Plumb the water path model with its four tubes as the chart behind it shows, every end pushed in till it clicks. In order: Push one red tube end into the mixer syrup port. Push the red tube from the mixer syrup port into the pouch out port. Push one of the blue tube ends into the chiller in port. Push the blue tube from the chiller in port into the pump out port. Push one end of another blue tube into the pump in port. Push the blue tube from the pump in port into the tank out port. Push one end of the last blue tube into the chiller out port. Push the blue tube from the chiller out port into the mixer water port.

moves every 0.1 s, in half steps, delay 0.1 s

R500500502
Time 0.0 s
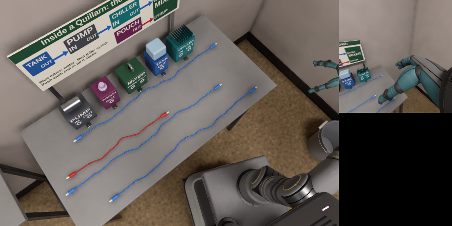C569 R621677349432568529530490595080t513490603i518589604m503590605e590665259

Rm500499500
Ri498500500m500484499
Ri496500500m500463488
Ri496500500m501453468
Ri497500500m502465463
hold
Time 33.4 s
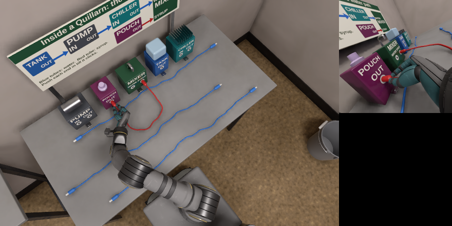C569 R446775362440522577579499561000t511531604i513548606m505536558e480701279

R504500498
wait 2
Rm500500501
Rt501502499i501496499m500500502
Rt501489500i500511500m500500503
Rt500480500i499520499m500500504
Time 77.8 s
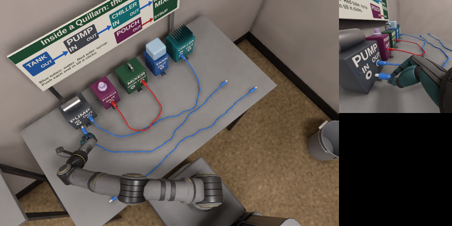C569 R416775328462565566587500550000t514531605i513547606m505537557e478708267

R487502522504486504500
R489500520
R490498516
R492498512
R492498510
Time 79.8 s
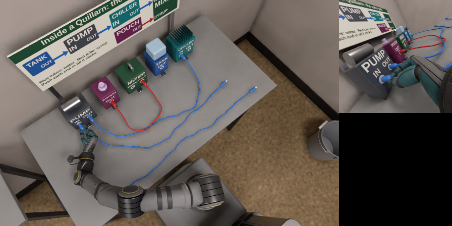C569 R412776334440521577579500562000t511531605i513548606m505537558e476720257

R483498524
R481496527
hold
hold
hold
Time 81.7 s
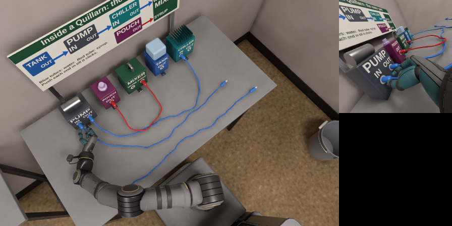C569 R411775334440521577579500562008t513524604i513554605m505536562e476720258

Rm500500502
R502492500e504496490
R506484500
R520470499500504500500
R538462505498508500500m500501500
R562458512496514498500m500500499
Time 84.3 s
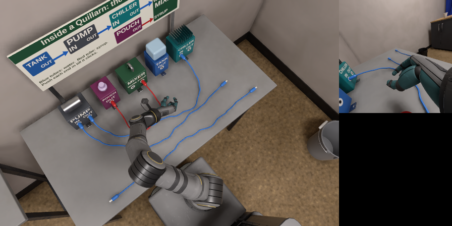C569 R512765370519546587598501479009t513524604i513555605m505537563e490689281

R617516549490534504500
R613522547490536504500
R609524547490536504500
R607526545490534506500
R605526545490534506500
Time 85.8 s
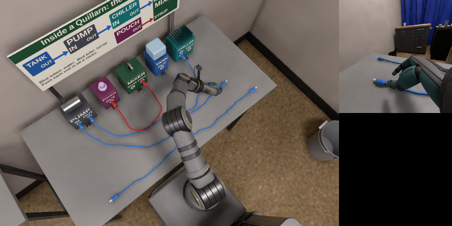C569 R568777390557562554569500428009t513524604i513555605m505537563e513704321

hold
R504504504
R506512508
R512524514498500500500
R516532518498502502500e527526523
R521536519e529530525
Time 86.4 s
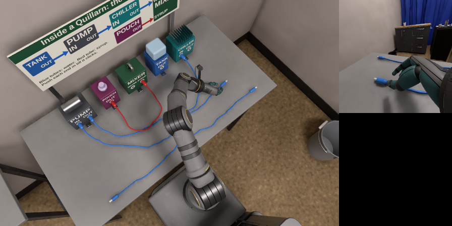C569 R569779392557562554569500428009t513524604i513555605m505537563e514705322

R519536520e527530523
R514530514
R510520510
R506510506
hold
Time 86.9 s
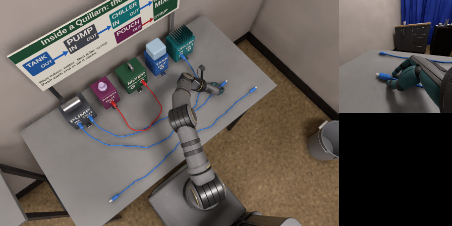C569 R573785395557563553568500427009t513524604i513555605m505537563e519711326

hold
R500500500
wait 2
Rt500504500i501495500
hold
R498500498t500504500i501495500
Rt499504500i500495500
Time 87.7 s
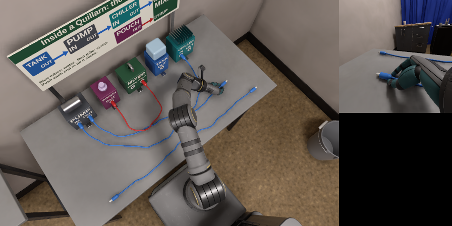C569 R573786395557563553568500427004t513527604i513551605m505537563e519711326

Rt499504500i500495500
R500500500t499504500i500495500
Ri500498500
Rt500508498i501491497m500500499
R502496502t500509497i502490496m500500498
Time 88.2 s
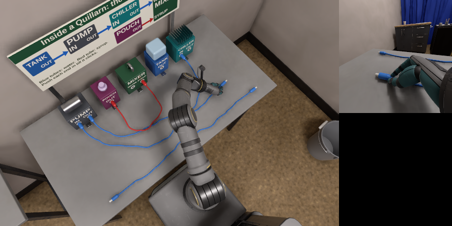C569 R572786395557563553568500427000t513530605i513547606m505537563e519711326

R502488502i502490497m500500497
R498476500498498500500
R490460498498492500500m500500497
R478448499500484500500
R466436497500474500500m500500498
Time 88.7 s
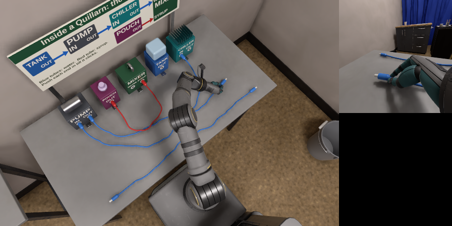C569 R572782395555564554570500429000t514530605i514545606m505537559e519709325

R454432495500466500500
R442434494498458500500m500500499
R432444492498454500500
R424458492498450500500m500500499
R418474492498450500500
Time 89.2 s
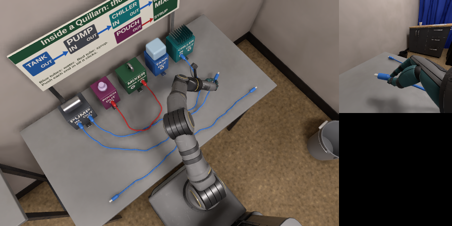C569 R561769394540564566586499449000t514530605i514545606m505537557e514694316

R414488492498448502500e473464447
R412500494498450502500
R410506494498448502500
R408510494498450500500
R408510494498448500500
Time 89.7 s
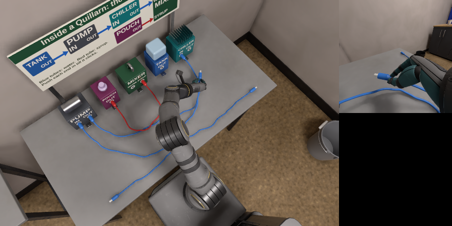C569 R543768394514565575598500482000t514530605i514545606m505537556e509687305

R408510494498448500500
R408510496498448500500
R414510500500450502500
R420512508500450502500
R432514518498448500500
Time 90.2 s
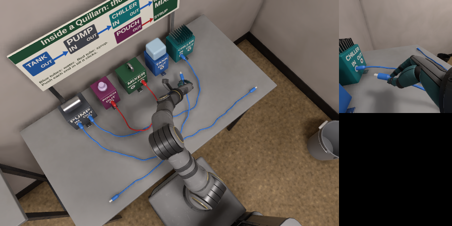C569 R523770393487565575598500518000t514530605i514545606m505537556e504685298

R445518527498448500500
R457520533498452500500
R467522537498456500500
R473518533498462500500m500500501
R481512527500472500500
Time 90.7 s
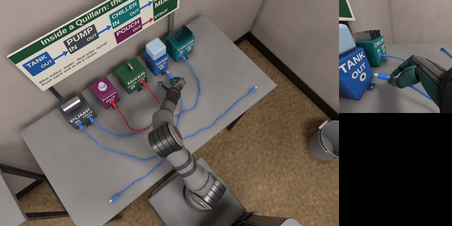C569 R513774399464566566587500549000t514530605i514545606m505537556e504687300

R486506516500480500500
hold
R498500504
hold
Rm500500499
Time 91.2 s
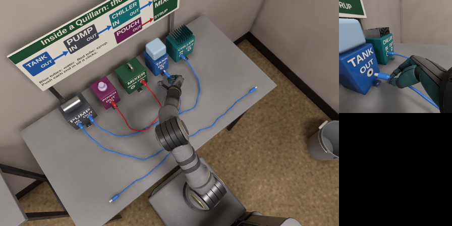C569 R510775401457566561581500558000t514530605i514545606m505537557e509687305

hold
R500500502
R496500510498502500500
R492500518
R489498520498502498500
R488500518
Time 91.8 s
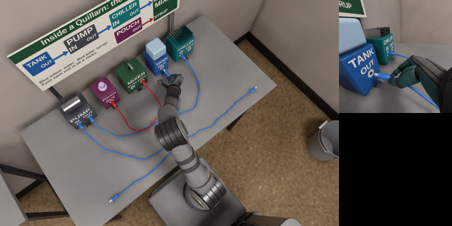C569 R510775403457567561582500557000t514530605i514545606m505537556e508687305

R488500514
R490498512
R492498510
R494500510502500502500
R496502508512500508500
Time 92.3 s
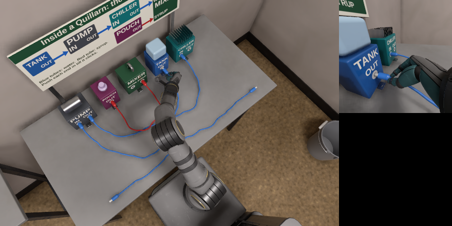C569 R508775406458567561582500557000t514530605i514545606m505537556e505690306

R498504504522498517500
R498504504533496525500
R496504504537494529500
R494504504539494531500m500500501
R492504504539492531500
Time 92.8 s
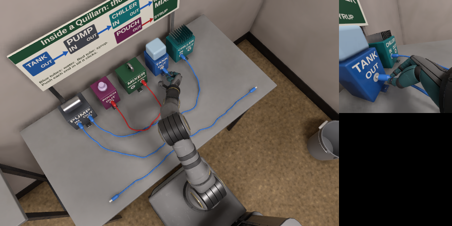C569 R508775407449548571581500558000t513530605i514546606m505537557e511692312

R492506504539492531500
R490506504537492529500m500500501
R488504508527496521500
R484502510
R484498512m500500501
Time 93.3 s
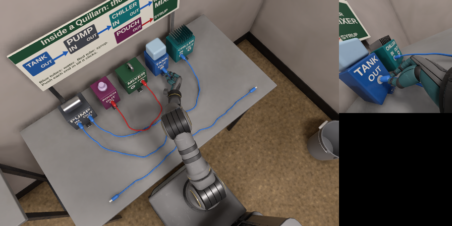C569 R507776407441523577579500561000t513530605i514546606m505537558e512698317

R482498514504498502500
R480498517
R478498519
R474496519
R472496519
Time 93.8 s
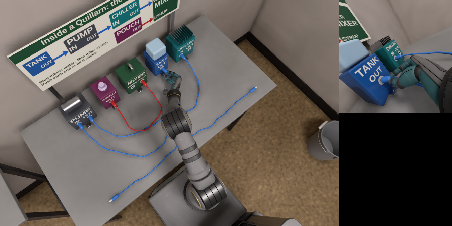C569 R506775408440521577579500561000t511531604i514547606m505537558e512700318

R472498519
hold
hold
hold
R492500504
R502500498500500500500
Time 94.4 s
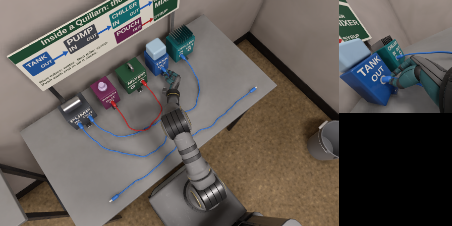C569 R505775409440521578579500561000t510531604i514547606m505537558e512700318

R504500496
R504498498
hold
hold
hold
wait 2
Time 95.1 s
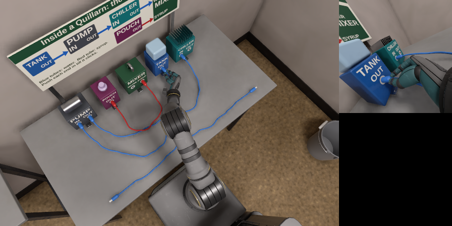C569 R505775408440521577579500561000t510530604i514546606m505537559e512699318

R502498498
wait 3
Rt503507498i501492497
Rt503502499i500499498m500500502
Rt502496500i499506499m500500503
Rt502494500i499509499m500500503
Rt501494500i498509500m500500503
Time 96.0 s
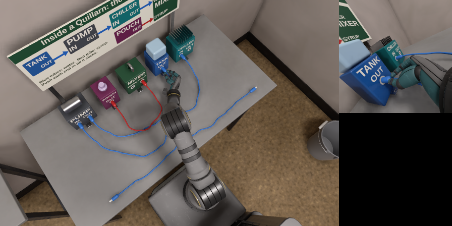C569 R506775408440521578579500561001t512529604i514548605m505537561e512699318

Ri499505500
Rt500499500
hold
R502496500
R502490498
R508480494500502500500
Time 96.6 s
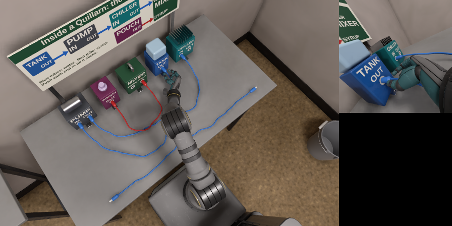C569 R506775408440521578579500561009t513524604i513555605m505537563e512699318

R512470490498506500500
R522460483496514498500m500500499
R531456479494522496500
R539458475492530496500
R547464471490538494500
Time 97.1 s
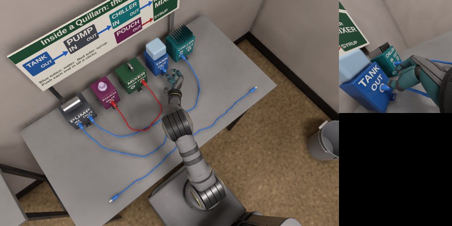C569 R510768405447524581584500554009t513524604i513555605m505537562e513693314

R551472469490542494500
R555478469488546494500
R557486469488546496500
R557490471486548498500
R557496471486548498500
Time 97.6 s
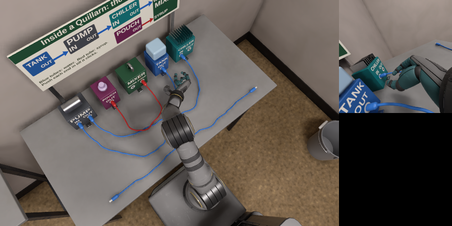C569 R522763398476532592597501525009t513524604i513555605m505537562e513685306

R557500471486548498500
R557504471486548500500
R559506470486548500500
R559506470486548500500
R559506470486548500500
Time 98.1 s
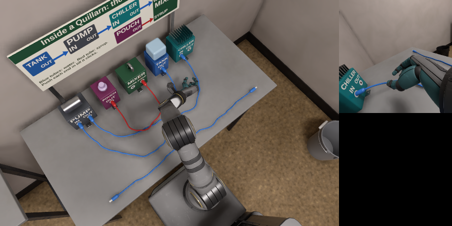C569 R534764393504540591600502495009t513524604i513555605m505537562e514684305

R557506471486548500500
R557508473486548502500
R553510475486548502500
R551512477486548504500
R549514477486546506500
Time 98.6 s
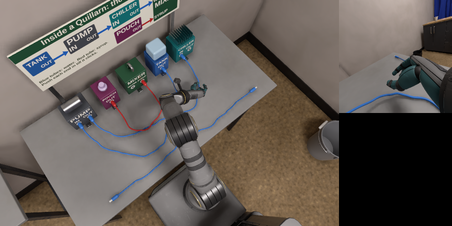C569 R547766386535550580592500460009t513524604i513555605m505537562e516685309

R547516479488546508500
R548516481488546508500
R546516481490548508500
R542516483490544506500
R538514483490540506500
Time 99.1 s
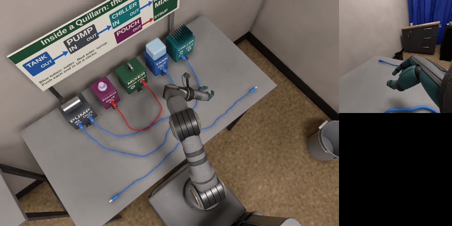C569 R556769381553557563576501435009t513524604i513555605m505537562e519688313

R532512487492532506500
R524508491494524504500
R516504496496516502500
R508502498
hold
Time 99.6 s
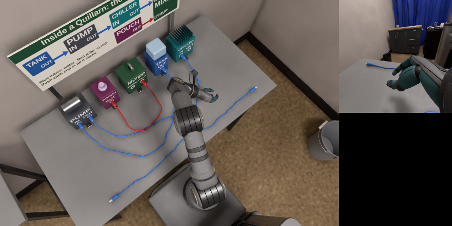C569 R562771379562562549562500421009t513524604i513555605m505537562e522693318

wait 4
R498500500
hold
hold
B498497500
B492488500
B483474500
R506500502 B474461500
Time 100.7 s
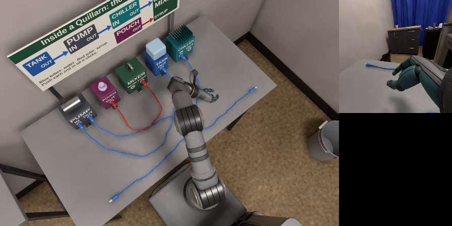C569 R563771379562561548562499421009t513524604i513555605m505537562e524693318

B468453500
B466450500
B467451500
B470456500
B477465500
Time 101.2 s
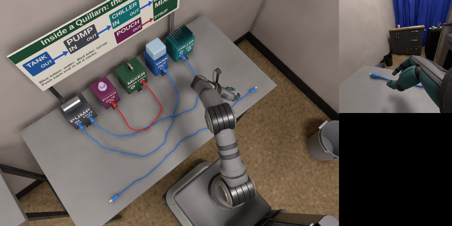C569 R590771381562562548562500421009t513524604i513555605m505537562e550693320

B486478500
hold
R494500500
hold
hold
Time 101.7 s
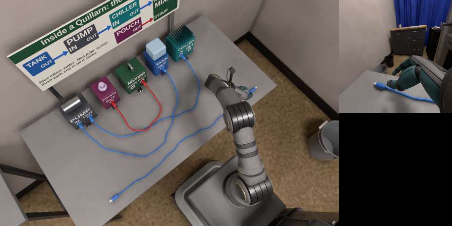C569 R602771382562562548562500421009t513524604i513555605m505537562e562693321

hold
R504508504
R508520508498500502500
R518540514
R527554519496502504500
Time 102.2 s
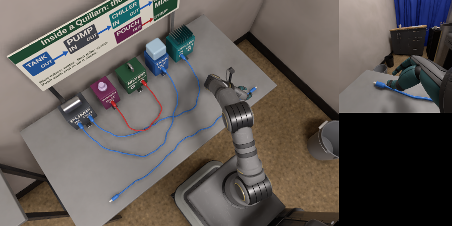C569 R602773382562562548562500421009t513524604i513555605m505537562e562694322

R531562521
R529560521498500504500
R522546517
R514532512
R508516508
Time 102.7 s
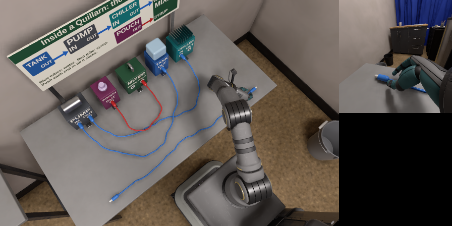C569 R608784386561564547561500421009t513524604i513555605m505537562e565703328

R504508504
hold
hold
Rt499502500i500499500
R502500502t500510497i501491497m500500498
Rt501518494i503484494m500500497
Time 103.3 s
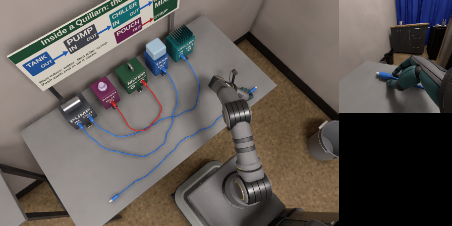C569 R608786387561564547561500421007t514525604i513554605m505537562e565704328

R502500502t501517494i503485495
Rt499492502i499507503m500500502
Rt498490502i498508503m500500502
Rt498489502i498510502m500500502
R500500500i498504501
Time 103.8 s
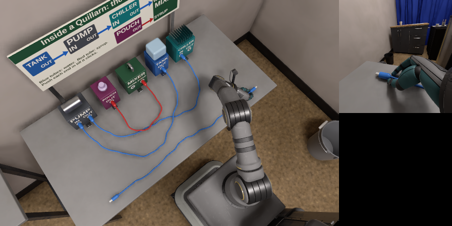C569 R609786387561564547561500421008t513525604i513554605m506537562e565704328

Rt499504500i500495500
hold
R502502502t500507500i501493500
Rt500505500i501493500
Rt499505500i501494500
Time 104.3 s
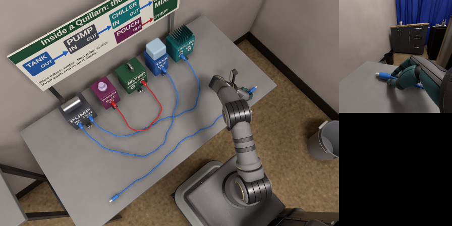C569 R609786387561564547561500421001t514529605i513549606m506537562e565704328

Rt499505500i501493499
Rt499506498i501492497
Rt500509497i502488496m500500499
R500498500t500510497m500500498
R500490500m500500497
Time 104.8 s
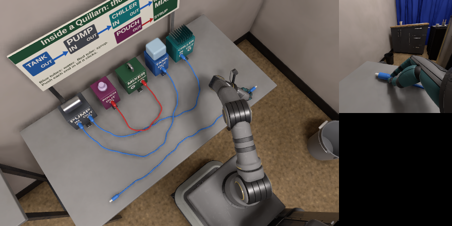C569 R609786387561564547561500421000t514530605i514546606m506537561e565704328

R496476502500498500500
R490462504500494500500t499509497m500500498
R480450511500486500500m500500498
R468440517500476500500m500500498
R457436525500468500500
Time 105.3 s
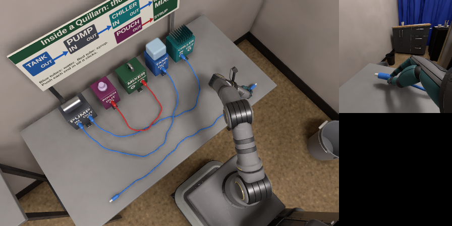C569 R607780388559564550565500424000t514530605i515546606m506537558e565701327

R447436529498460500500
R437444534498454500500
R433454538498450500500
R427468540500450500500
R425482544500450500500
